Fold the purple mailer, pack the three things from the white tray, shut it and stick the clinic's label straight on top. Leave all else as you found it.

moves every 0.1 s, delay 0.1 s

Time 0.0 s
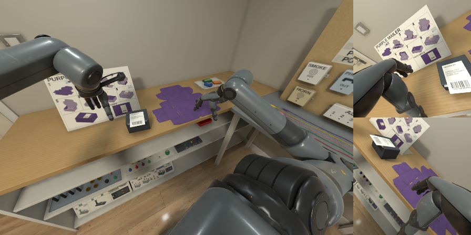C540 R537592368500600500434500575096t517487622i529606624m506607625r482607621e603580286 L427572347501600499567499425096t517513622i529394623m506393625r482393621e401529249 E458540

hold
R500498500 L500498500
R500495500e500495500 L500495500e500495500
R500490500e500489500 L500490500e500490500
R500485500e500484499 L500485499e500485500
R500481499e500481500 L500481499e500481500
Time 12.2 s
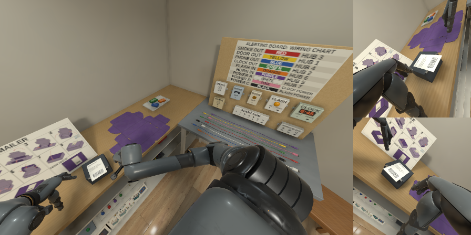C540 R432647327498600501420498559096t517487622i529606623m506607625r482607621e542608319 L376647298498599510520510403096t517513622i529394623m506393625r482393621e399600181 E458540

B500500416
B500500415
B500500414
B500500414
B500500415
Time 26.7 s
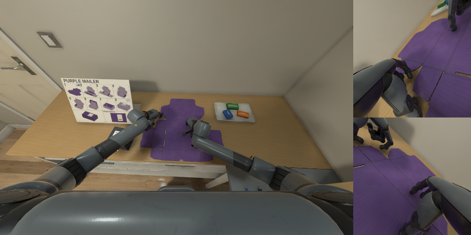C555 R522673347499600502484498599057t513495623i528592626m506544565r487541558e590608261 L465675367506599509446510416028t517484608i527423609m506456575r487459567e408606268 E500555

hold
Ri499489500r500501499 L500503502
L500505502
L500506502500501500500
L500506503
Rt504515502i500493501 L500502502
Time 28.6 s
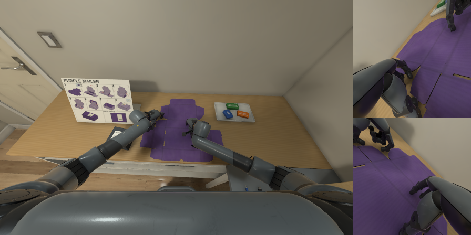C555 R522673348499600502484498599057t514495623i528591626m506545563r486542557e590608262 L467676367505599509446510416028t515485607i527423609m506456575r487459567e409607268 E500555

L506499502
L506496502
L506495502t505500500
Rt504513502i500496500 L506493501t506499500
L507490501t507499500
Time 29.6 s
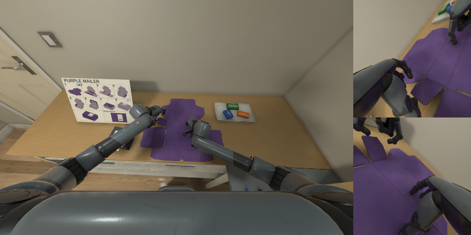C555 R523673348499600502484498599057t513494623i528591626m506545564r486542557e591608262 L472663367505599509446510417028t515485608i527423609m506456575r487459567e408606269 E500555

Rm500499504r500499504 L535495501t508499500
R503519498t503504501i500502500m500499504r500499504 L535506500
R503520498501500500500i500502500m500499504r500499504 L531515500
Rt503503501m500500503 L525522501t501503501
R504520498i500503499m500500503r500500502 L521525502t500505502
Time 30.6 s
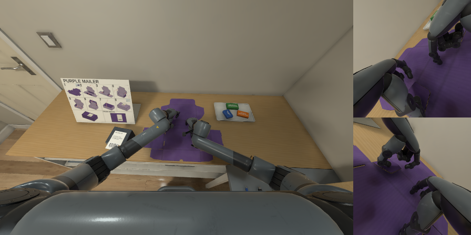C555 R522673348499600502483498599057t514494623i528592625m506543572r487541565e590608262 L494671365506599509446510416029t522485608i527423609m506456575r487459567e424612272 E500555

R503520497 L500507503t494500500
R504520497
hold
Lt498500500
Lt499499500
L500502502
L499493500t500499500
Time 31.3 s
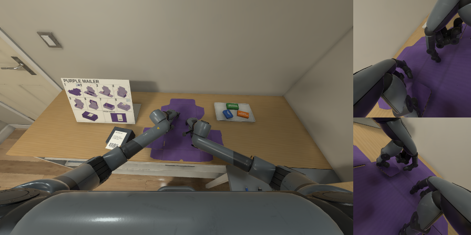C555 R522673348499600502483498599057t514494623i528592625m506543573r487541565e590608262 L495673366506599509446510416029t515485608i527423609m506456575r487459567e426612272 E500555

L497480496t501500500
L494465492
L491455488t502500500
L488457480
L483466472t501500500e471495479
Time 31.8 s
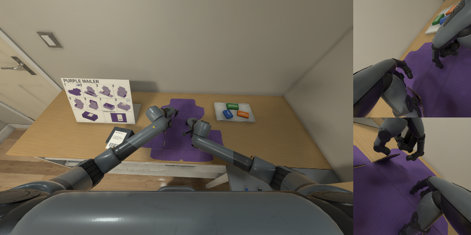C555 R522673348499600502483498599058t514494623i528592625m506543573r487541565e590608262 L492659361506599509446511416028t516484608i527423609m506456575r487459567e418611268 E500555

L478484463e469496469
L474502457e470496458
L472512454e472494452
L472514453
L473519454
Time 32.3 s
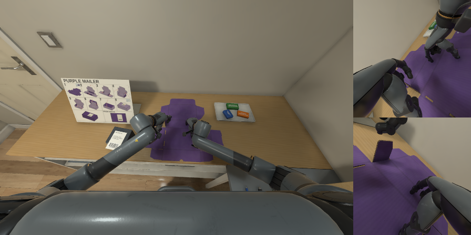C555 R522673348499600502483498599058t514494623i528592625m506543573r487541565e590608262 L479652340506599509446511416028t517484608i527423609m506456575r487459567e403609249 E500555

L474525457
L475531461
L476536464
L481534471
L486529479
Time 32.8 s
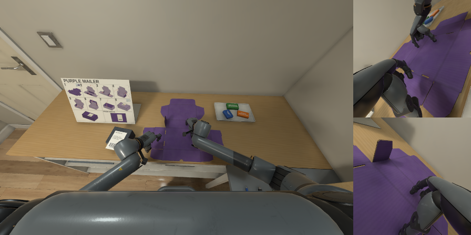C555 R522673348499600502483498599058t514494623i528592625m506543573r487541565e590608262 L465665316506599509447511416028t517484608i527423609m506456575r487459567e395602224 E500555

L494523489
L500520496
L503514501
L504506502
L505505502
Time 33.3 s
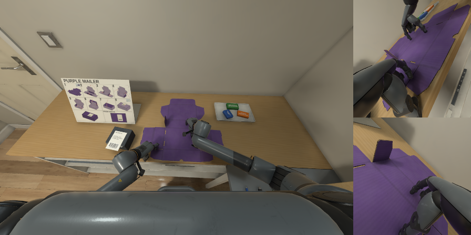C555 R522673348499600502483498599057t514494623i528592625m506543573r487541565e590608262 L462676309506599509447511416028t517484607i527423609m506456575r487459567e397602217 E500555

L507505502
L507505502500500500500t502501501
L508504502
L507502502t503501501
L506500502t504500501
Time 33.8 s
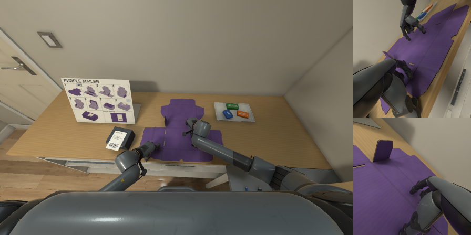C555 R522673348499600502483498599057t514494623i528592625m506543573r487541565e590608262 L464676310505599509446510416029t515485608i527423609m506456575r487459567e398603218 E500555

L505498502t505500500
L504495502t505499500
L503492503
L504489504t502498499
L504489504
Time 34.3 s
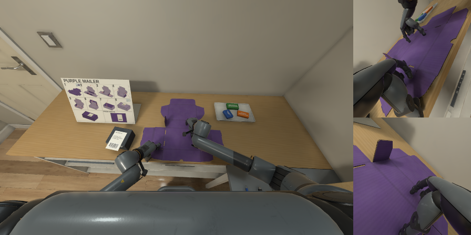C555 R522673348499600502483498599058t514494623i528592625m506543573r487541565e590608262 L465673309505599509446510416030t519486609i527423609m506456575r487459567e398603217 E500555

L504491504t500497498
L505492505t499497498
L507492506
L506491507t498500500
L504491508t498501501
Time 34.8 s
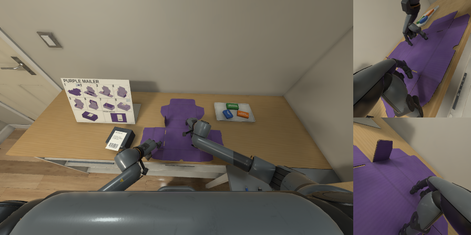C555 R522673348499600502483498599058t514494623i528592625m506543573r487541565e590608262 L467668309506599509446511416027t519483607i527423609m506456575r487459567e398602217 E500555

L503491510
L503490513
L503491516
L502494517
L501496518
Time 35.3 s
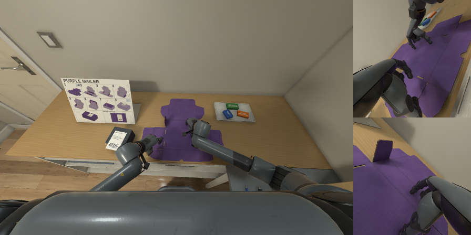C555 R522673348499600502483498599058t514494623i528592625m506543573r487541565e590608262 L469662314506599509446511416028t517484608i527423609m506456575r487459567e397603222 E500555

L500498518
L501500513
L501501507
hold
hold
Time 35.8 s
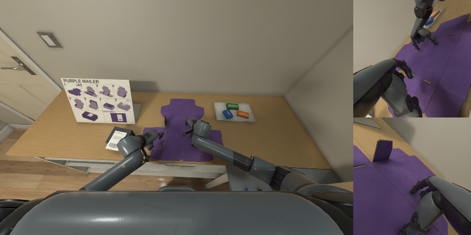C555 R522673347499600502483498599058t514494623i528592625m506543573r487541565e590608261 L469661320506599509446511416028t517484608i527423609m506456575r487459567e397605228 E500555

hold
hold
L500502503
L500502504
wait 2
L501502502
hold
L495507495
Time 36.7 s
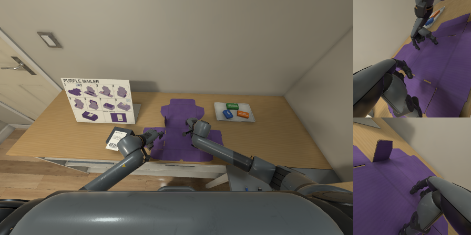C555 R522673348499600502483498599058t514494623i528592625m506543573r487541565e590608262 L469661321506599509446511416028t517484608i527423609m506456575r487459567e397605228 E500555

L487513486
L482519479
L481523477
L488524484
L497524494
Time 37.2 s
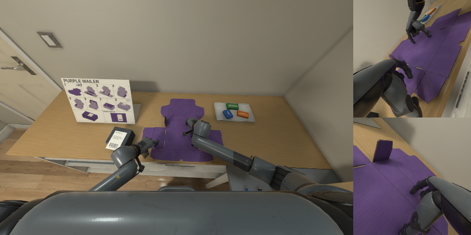C555 R522673348499600502483498599058t514494623i528592625m506543573r487541565e590608262 L462670311506599509446511416028t517484608i527423609m506456575r487459567e395601219 E500555

L501517500
L502508502
hold
hold
hold
L500502503499501500500
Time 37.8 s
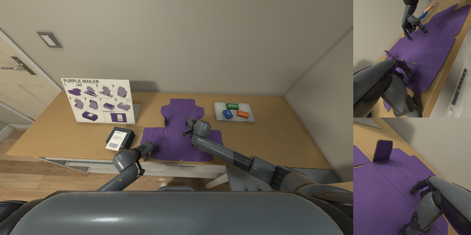C555 R522673348499600502483498599058t514494623i528592625m506543573r487541565e590608262 L462675310506599509446511416028t517484608i527423609m506456575r487459567e397602217 E500555

L499504503
L499506503
L500501502
Lt500501500
hold
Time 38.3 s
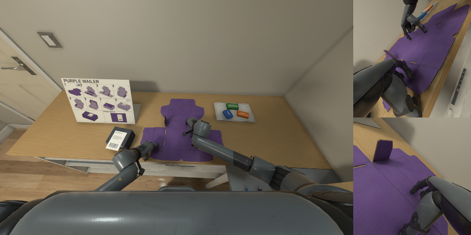C555 R522673348499600501483498599058t514494623i528592625m506543573r487541565e590608262 L462676310506599508446510417028t517484608i527423609m506456575r487459567e396602218 E500555

hold
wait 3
L500503503
L500505504
L502505503
L503505503500499500500
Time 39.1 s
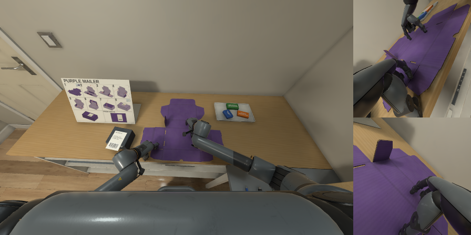C555 R522673348499600501483498599057t514494623i528592625m506543573r487541565e590608262 L462676310506599509446510417029t518485608i527423609m506456575r487459567e397602218 E500555

L505505503
L507505502
L509505502t501500500
L509504502
L507502502
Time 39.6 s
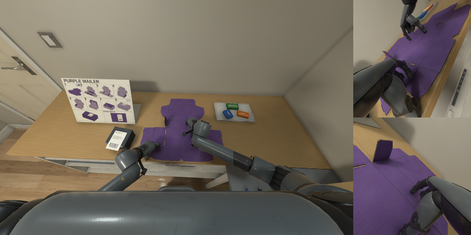C555 R522673348499600501483498599058t514494623i528592625m506543573r487541565e590608262 L464676310505600509446510416029t514485608i527423609m506456575r487459567e399603218 E500555

L506499502t504499500
L506496502t505499500
L505494502t506498500
L506491502t507498500
L507489502t507498499
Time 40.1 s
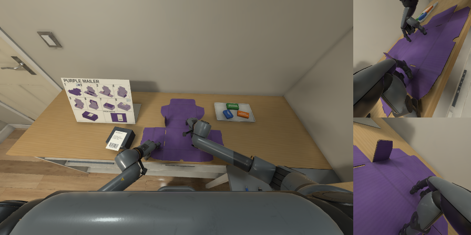C555 R522673348499600502483498599058t514494623i528592625m506543573r487541565e591608262 L465674310505599509446510417029t514486608i527423609m506456575r487459567e399603218 E500555

L508490502t507497499
L508493502t507497498
L509493503t508497498
L510493504
L510495504
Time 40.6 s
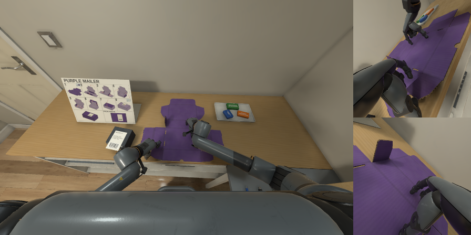C555 R523673348499600502483498599058t513494623i528592625m506543573r487541565e591608262 L466668310505599509446510417029t516485608i527423609m506456575r487459567e398602218 E500555

hold
hold
Lt506497499
L507502504
L508498506
L510494508
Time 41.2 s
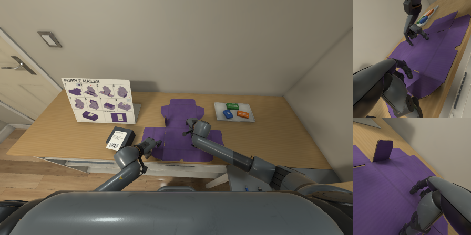C555 R523673348499600502483498599058t513494623i528592625m506543573r487541565e591608262 L467667311505600508445510417028t518485608i527423609m506456575r487459567e398602219 E500555

L510492512
L509492516
L506494518t503498500
L504496519t501499500
L502497519t499500500
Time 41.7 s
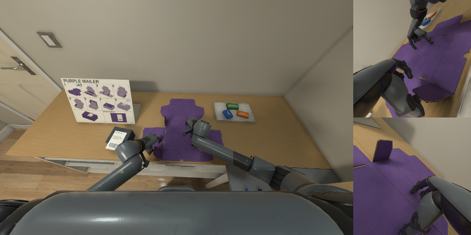C555 R522673348499600501483498599058t513494623i528592625m506543573r487541565e590608262 L469662316506599509446510417027t522483607i527423609m506456575r487459567e397604223 E500555

L502498517
R504520497 L501499511t498500500
Lt497500500
L500501503t497501501
hold
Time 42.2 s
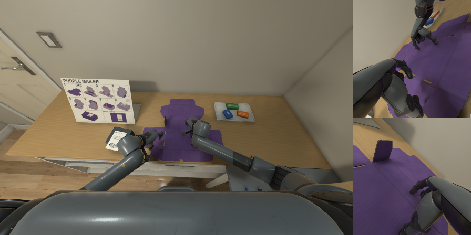C555 R522673347499600502483498599058t514494623i528592625m506543573r487541565e590608262 L469661321506599509446511416027t519483607i527423609m506456575r487459567e397605228 E500555

R504520496 Lt499501500
R506520491 Lt499501500
R508520485
R509520481
R509521480t503497500i500501500m500500502r500499502
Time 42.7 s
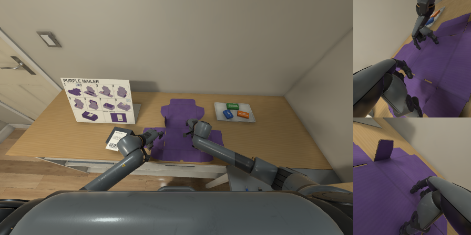C555 R523672345499600500483500599051t514501624i528595625m506543573r487541565e592608260 L469661320506599509446511416028t517484608i527423609m506456575r487459567e398605227 E500555

R508521484t503492499
Rt503485499
R506522492t503480498 L501501502
Rt502476497
R504523492t502474496
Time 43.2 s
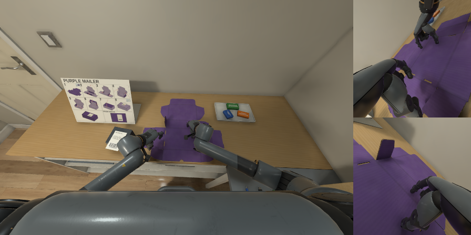C555 R524672342499600501483499599042t517511624i528596625m506543575r487540567e593608257 L469661321506599509446511416028t517485608i527423609m506456575r487459567e398605227 E500555

R504522492t502472495
Rt502470495
Rt502477495
hold
R504515495t500495498
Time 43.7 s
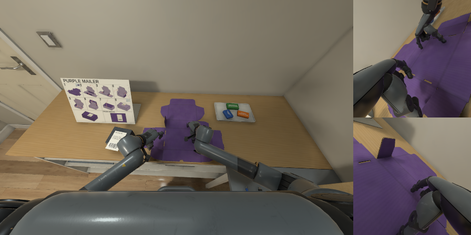C555 R524673341498600503484497599072t519483621i528599624m506543575r487540567e593608256 L469661321506599509446511416028t517485608i527423609m506456575r487459567e398605228 E500555

R505512493t499499499
R505510491t499502500i500496501
R505509490t498503500i499495501
R505508491i499493502
Rt498504501i499492502
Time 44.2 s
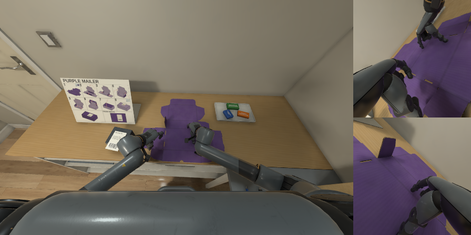C555 R524673339499600503484497599069t518486621i528600624m506543575r487540567e594608253 L469661320506599509446510416028t517485608i527423609m506456575r487459567e398605227 E500555

Rt498503500
Rt497503499i499492501
Rt497501498i499491501
R504505496 L497502498499500501500
R503494497499500499500t497504499i499490501 L489506492497499502500
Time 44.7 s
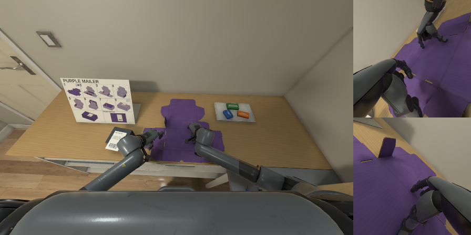C555 R525673338499600504484496599066t517488619i528598625m506543575r487540567e594608252 L469661320506599509446510416028t517485608i527423609m506456575r487459567e398605227 E500555

R501486501 L482510487495498503500
R497484510499500499500t500503502i500499500 L479514485494498504500
R494489512t501498502i500505500 L482518486495498503500
R496495508t502500501i501506499 L490522490
Rt502502500 L496521493499500501500
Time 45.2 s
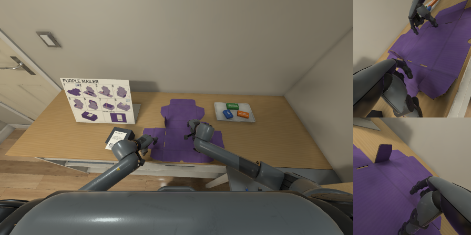C555 R524668341500600502484498599058t515493623i528593626m506543575r487540567e594607255 L460668313500600500449501414028t517485608i527423609m506456575r487459567e394601223 E500555

Ri500502500 L500514492
L501507491
Rt500501500 L500503490
L499501489
L499500489
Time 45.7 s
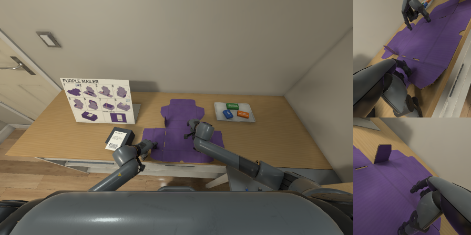C555 R524668341500600502484498599057t517496624i528596625m506543575r487540567e594607255 L459674309500600500448500414028t517485608i527423609m506456575r487459567e395602220 E500555

L500500489
L500501489
L500501491
L500500495
hold
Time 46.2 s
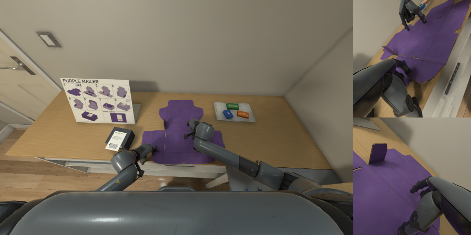C555 R524668341500600502484498599057t517496623i528596625m506543575r487540567e594607255 L459674303500600500449500414028t517485608i527423609m506456575r487459567e396600214 E500555

hold
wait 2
L500500499
L500499498
L500499498
hold
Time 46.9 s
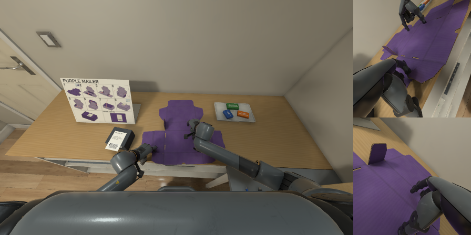C555 R524668341500600502484498599057t517496623i528596625m506543575r487540567e594607255 L459674303500600500448500414028t517485608i527423609m506456575r487459567e396600214 E500555

hold
R498503503500497500500 L501487501500500499500
R496506505501494500500 L505474500502501498500
R497511504501495500500 L521477491508505494500
R499516501 L538487481514509489500
